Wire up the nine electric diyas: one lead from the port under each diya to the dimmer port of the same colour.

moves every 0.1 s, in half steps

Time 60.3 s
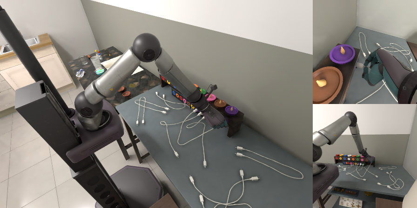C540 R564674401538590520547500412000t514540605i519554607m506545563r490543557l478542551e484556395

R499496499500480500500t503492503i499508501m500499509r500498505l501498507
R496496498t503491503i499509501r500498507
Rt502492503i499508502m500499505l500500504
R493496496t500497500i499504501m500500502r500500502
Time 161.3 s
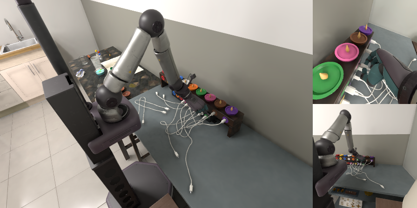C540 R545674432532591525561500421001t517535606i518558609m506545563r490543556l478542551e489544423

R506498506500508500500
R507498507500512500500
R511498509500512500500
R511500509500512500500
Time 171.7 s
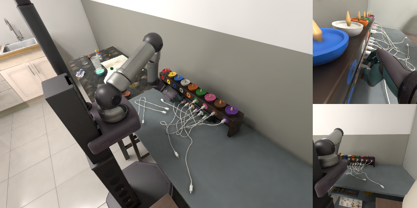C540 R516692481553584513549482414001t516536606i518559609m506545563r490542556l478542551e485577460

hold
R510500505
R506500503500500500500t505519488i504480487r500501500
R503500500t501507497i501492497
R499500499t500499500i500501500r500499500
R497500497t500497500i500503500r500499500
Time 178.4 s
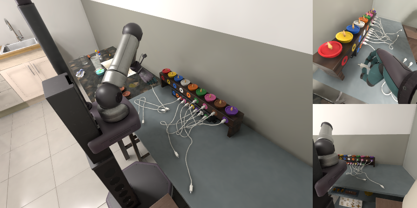C540 R475673516539588526557500418001t518535607i518558609m507545563r490542556l478541551e461565468

R542510529
R533504521
R519500512
hold
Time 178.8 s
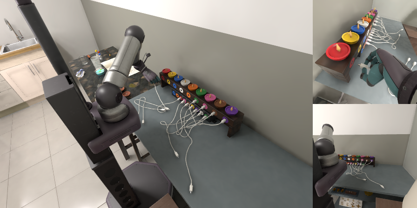C540 R480674520539589525555500417001t518535607i518558609m507545563r490542556l478541551e463568469

hold
hold
hold
R499488487500496500500
R499472476500492500500
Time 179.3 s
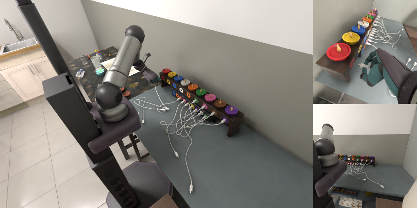C540 R481673520539588526556500417001t518535607i518558609m507545563r490542556l478541551e463568469

R497448456500486500500
R496426438500482503500
R496410426500478503500
R498400422499476501500
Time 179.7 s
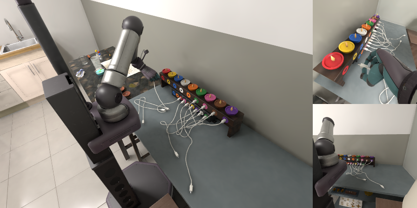C540 R480662511535589530564500423001t518535607i518558609m507545563r490542556l478541551e464556461

R505394427499474501500
R513390435500474500500
R521386444500474500500
R525384454500474500500
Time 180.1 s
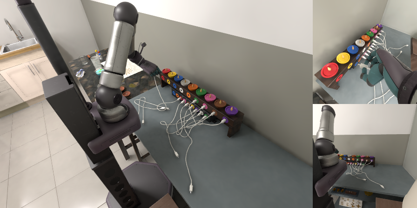C540 R482644501530589535575501434001t518535607i518559609m507545563r490542556l478541551e463538443

R526384475499472499500
R526386495499472499500
R522390523499470499500
R520398542500472500500
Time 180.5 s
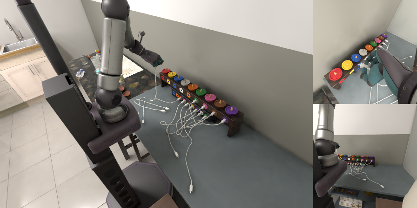C540 R486626501524589539585500447001t518535607i518558609m507545563r490542556l478541551e458528426

R517418544500476500500
R513438534500482500500
R508464520
hold
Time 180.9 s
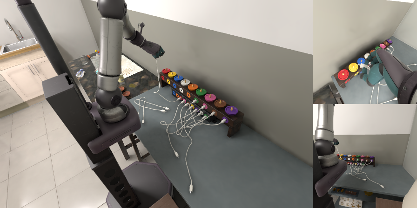C540 R488616507520589540589500455001t518535607i518558609m507545563r490542556l478541551e456526421

hold
R500496497
hold
hold
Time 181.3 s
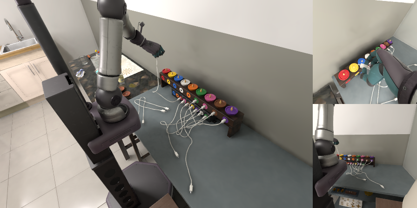C540 R488616508520589540590500456001t518535607i518558609m507545563r490542556l478541551e456526421

hold
hold
hold
hold
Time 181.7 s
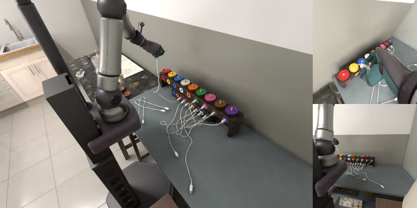C540 R488616508520589540590500456001t518535607i518558609m507545563r490542556l478541551e456526421

R493504507500498500500
R487512521
R475526543500496500500
R464536561501494499500
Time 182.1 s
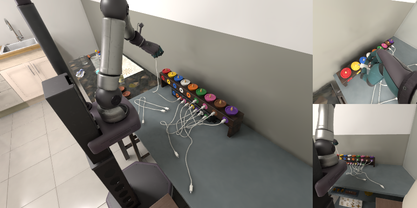C540 R486618512519589541590500457001t518535607i518558609m507545563r490542556l478541551e458527425

R457546577503494500500
R451550585503494500500
R450552589501494501500
R448552591500492500500
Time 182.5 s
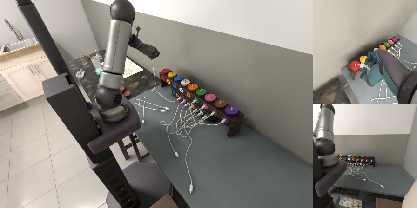C540 R478627526518589542592500460001t518535607i518558609m507545563r490542556l478541551e461535439

R448554588501492499500
R448558585501492499500
R451568577
R453578567500494500500
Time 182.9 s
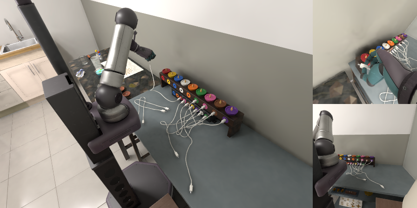C540 R471635539517589542593500463001t518535607i518558609m507545563r490542556l478541551e460545453

R456588555500494500500
R458594546500494500500
R459598541503494500500
R462596536
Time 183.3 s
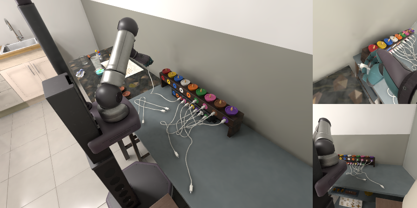C540 R464650548515589543594500466001t518535607i518558609m507545563r490542556l478541551e457557465

R474582513503508500500
R489564486500522500500
R511542442500544500500
R532528409501560499500
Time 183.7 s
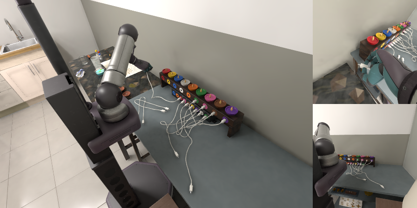C540 R462663546521589541588500453001t518535607i518558609m507545563r490542556l478541551e455566471

R546530385501572499500
R551540380501574499500
R557548388500564500500
R559546403500550500500
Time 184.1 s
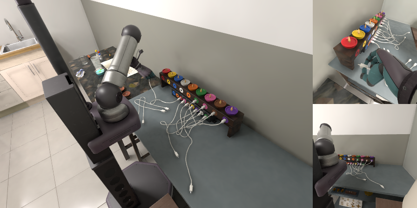C540 R471670528536588531564501424001t518535607i518558609m507545563r490542556l478541551e458568471

R559536428500532500500
R552522453
R542510477
R527504494
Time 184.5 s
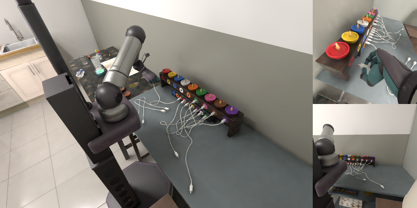C540 R479674520539588527556501417001t518535607i518558609m507545563r490542556l478541551e464568469

R514500498
hold
hold
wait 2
R508498503499500501500
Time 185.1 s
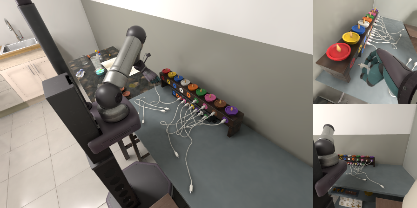C540 R481674520539588527556500417001t518535607i518558609m507545563r490542556l478541551e465569469

R515498507497500503500
R518498510
R518498510
R515498507
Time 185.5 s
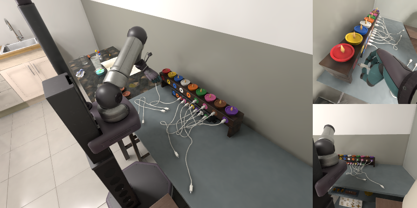C540 R483674522538589525556500417001t518535607i518558609m507545563r490542556l478541551e466570469

R513498505
R510500505
R507498504500502500500
R507498504500506500500
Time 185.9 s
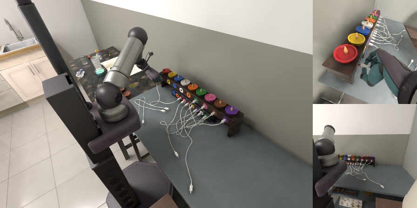C540 R485674523537589525556500417001t518535607i518559609m507545563r490542556l478541551e466571469

R508498506501508499500
R511498506501508499500
R511498506500508500500
R513498507500506500500
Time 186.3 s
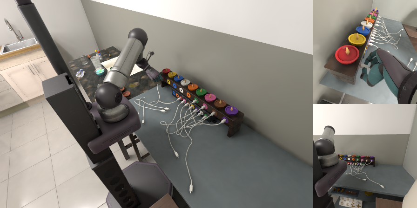C540 R486674524539589524552500415001t517536607i518559609m507545563r490542556l478541551e466572470

R514498506
R513498505
R514498506
hold
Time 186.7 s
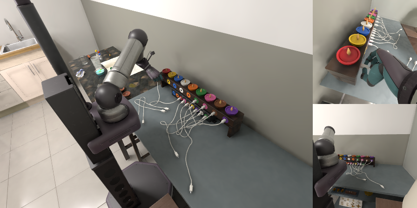C540 R487674525539589523551500414001t517536606i518559609m507545563r490542556l478541551e466573470

hold
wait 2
R508500503
R506500500t504519488i504480486
R503500500t501507497i501492497
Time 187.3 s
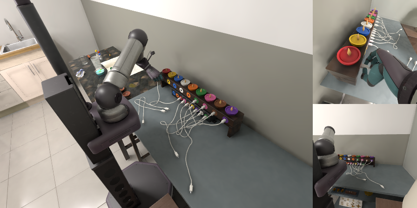C540 R487674525539589523551500414001t516536606i518559609m507545563r490542556l478541551e466573470

R500500497t500499500i500501500
R499500496t500496501i500503500
R497498494t500495500i499505500
hold
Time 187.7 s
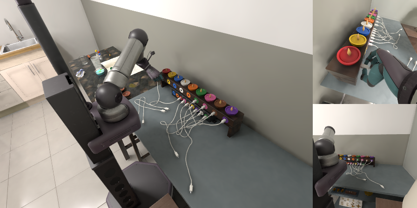C540 R487674525539589523551500414004t516533607i518561609m507545563r490542556l478541551e466573470

R494494494t500499500m500499503r500499502l500499502
R494490494t501500500i500500499m500499507r500497503l501497503
R490486493m500498507r500498506l500498505
R481474485m500500506r500499504
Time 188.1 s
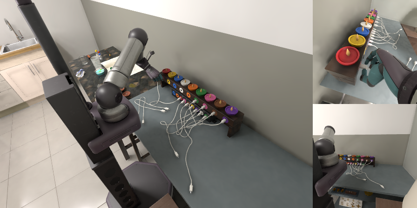C540 R486673524539589523551500414007t516531606i518563608m507544568r490540559l479539553e466572470

R470464474500504500500t501500500m500500505r500500503l500500502
R463462452500514500500r500500502l501500502
R465468428501526499500r500500502
R480484406500546497500r500500502l501500502
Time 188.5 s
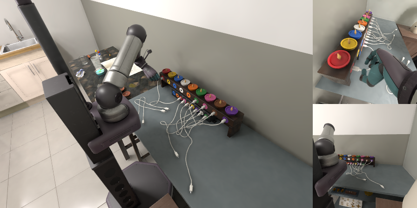C540 R481668518541589521546500411007t517531606i518563608m507543574r490540563l479539557e466566467

R497502390500564497500r500500502l500500502
R512522379500576497500r500500502e532500484
R520536373500582497500
R523550370500586497500
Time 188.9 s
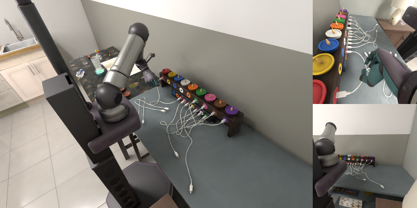C540 R482670499547588504509500400007t517531606i518563608m507543574r490540565l478539559e470565464

R523560370499586496500
R523572373497582497500
R524578380497578497500
R524580400499562499500
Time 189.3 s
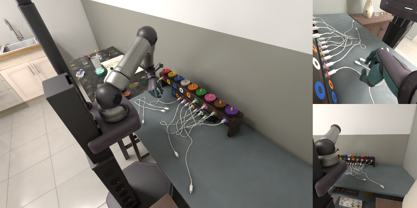C540 R486681478546587482463500407007t517531606i518563608m507543574r490540566l478539559e480570460

R523576423499546499500
R518562450500526500500
R515544469
R507524485
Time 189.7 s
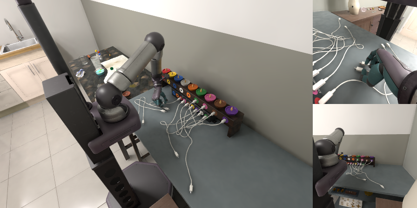C540 R489692467541587472445499416007t517531606i518563608m507543574r490540566l478539559e487576458

R504510493
hold
hold
hold
R487506507500498500500
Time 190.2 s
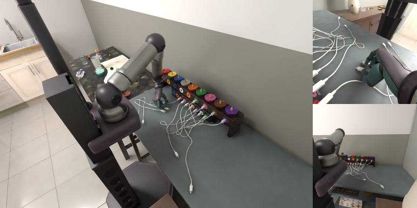C540 R490693467541587472445500417007t517531606i518563608m507543574r490540566l478539559e488577458

R476512515501494499500
R465522522
R465528522501494499500
R477528514
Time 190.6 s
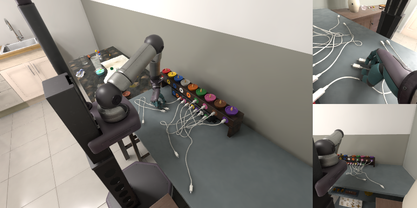C540 R486696470543587474447500415007t517531606i518563608m507543574r490540566l478539559e486580461

R491522503
R507512493
R516506488
R522502485
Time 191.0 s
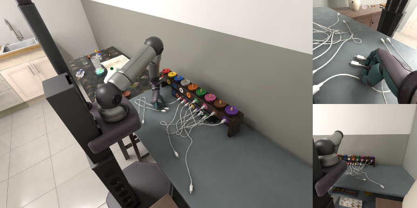C540 R485699470543587474448500415007t517531606i518563608m507543574r490540566l478539559e485583462

R523500484
R525498482
R525498482
R523500484500498500500
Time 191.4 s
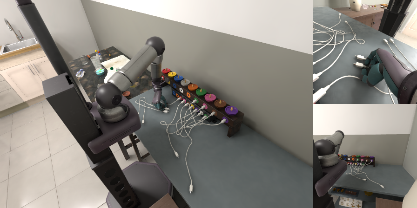C540 R489699468543587474448500415007t517531606i518563608m507543574r490540566l478539559e487582460

R523502484
R516502488
Ri500499499
hold
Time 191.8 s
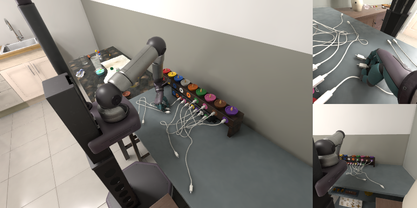C540 R492700466543587474448500414007t517531606i518563608m507543574r490540566l478539559e489582459

Rt500505500i501495500
R500500497
Ri500495500
Rt500498500i500499500
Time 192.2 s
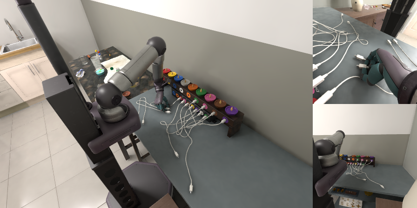C540 R492700466543587474448500414002t518534607i518560608m507543574r490540566l478539559e489582459

Rt501508495i502491495m500500499r500500499l501501499
Rt502518489i504482488m500500497r500500497l501500497
R501500499t503524484i505478483l501500497
Rt503522486i504478485m500500497r500500497l501500497
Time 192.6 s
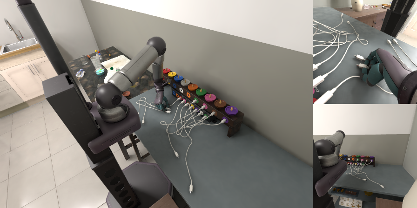C540 R492700466543587474448500414001t518535606i519559608m507544571r490540563l479539557e489582459

R500500497t502518489i504482489m500500497r500500497l501501498
Rt502514491i503485491m500500497l500500498
Rt501515491i503484491m500500497r500500497l500500498
Rt502518489i504482489m500500497l500500498
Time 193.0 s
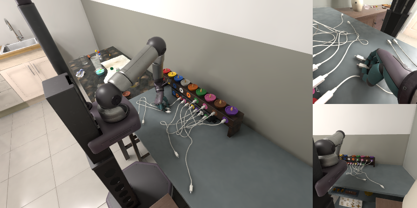C540 R493700466543587474448500414001t518535606i518558608m507544568r490540560l479539554e489582459

Rt502520487i505480487m500500497r500501497l500501498
Rt502523485i505478485m500500497l500501498
Rt503525482i506476482
Rm500501498r500501499l500501499
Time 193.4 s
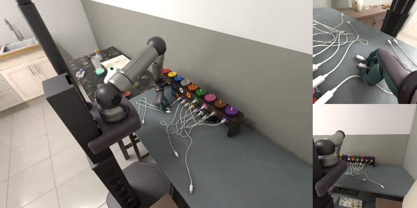C540 R493700466543587474448500414001t519535607i518558608m507544564r490541557l479540552e489582459

hold
Rm500501499r499501499l500501499
hold
hold
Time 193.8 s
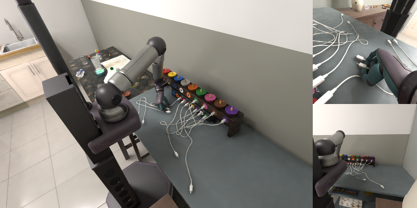C540 R492700466543587474448500414001t520535607i518558608m507545563r490542556l478542551e489582459

R499494499r500502499
R500482500
R499464501500494500500
R497446506499484501500t501522486i505479486m500501499
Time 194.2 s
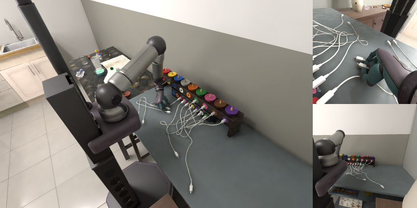C540 R493698466543587475449500414001t520535607i518558608m507545563r490543556l478542551e488580459

R497436511496466501500t500518489i504483489m500501498r500501499l500501499
R500436517491448503500t499513492i503487492
R505448523490432501500
R509462527487424501500m500499501l500500501
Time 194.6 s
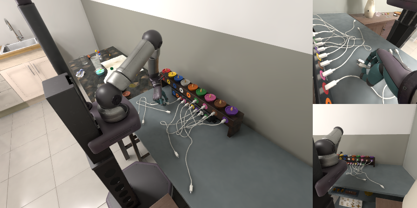C540 R492689469546587481467497406002t519535607i518558609m507546561r490544555l478543550e484572459

R512476530487420501500e448474524
R513488531487418498500e450482526
R516496532489416497500i503487492r500499501l501499500
R516506532487420495500t501514492i503486492
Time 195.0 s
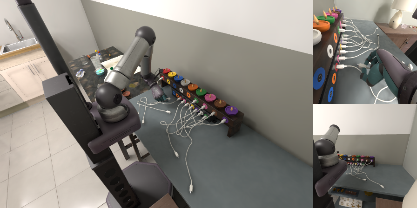C540 R495685475551586500517489402001t518535607i518558609m507545562r490544555l478542551e476569463

R522514532490428495500
R527524532492440494500t501515492i503485491
R533530529494458497500t501513493i503487492
R535532525497476497500i503486492
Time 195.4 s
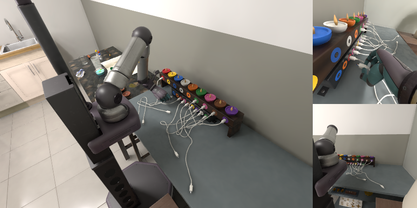C540 R499688481551585513548484414001t518535607i519558609m507545562r490543556l478542550e472570466

R531526518t501515491i503485490
R521518510t501513493i503487492
hold
hold
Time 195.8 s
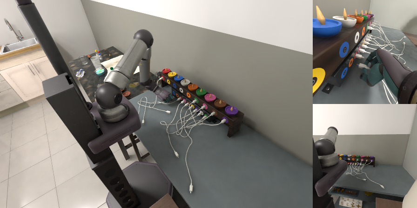C540 R503692484551585516554483418001t518535607i518558609m507545562r490543556l478542550e473574467

R501498499
hold
hold
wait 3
R507500502503496497500
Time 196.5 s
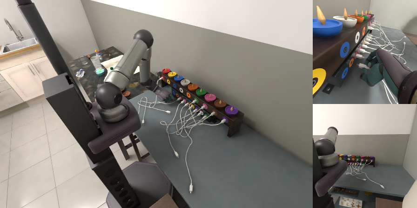C540 R504692484551585516554483418001t518535607i518558609m507545562r490543556l478542550e473574467

R515500505504494493500
R520502506504494493500
R518500508
R515500507
